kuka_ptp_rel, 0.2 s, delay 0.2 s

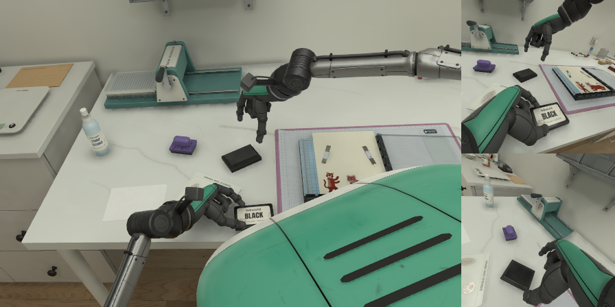R joints -21 119 36 97 92 -41 53, 658 -324 98, 7 26 -96, 97 -24 0, 54, tips 15 0 124, 15 93 125, 6 43 74, -10 41 66, -21 39 60. L joints 79 16 -64 85 87 -52 24, 531 -167 23, -48 -53 -70, -74 67 -1, 25, tips 16 -21 124, 15 -77 125, 6 -45 62, -10 -43 56, -22 -42 50. Torso joints 88. Camera 138 121 669, 59 -43 -69, -66 -74 -10

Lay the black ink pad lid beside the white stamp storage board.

R: GRIP(54.0)
L: PTP_REL {A1 -0.06, A2 0.27, A3 -0.04, A4 0.64, A5 -0.22, A6 0.03, A7 0.47}
L: GRIP(9.8)
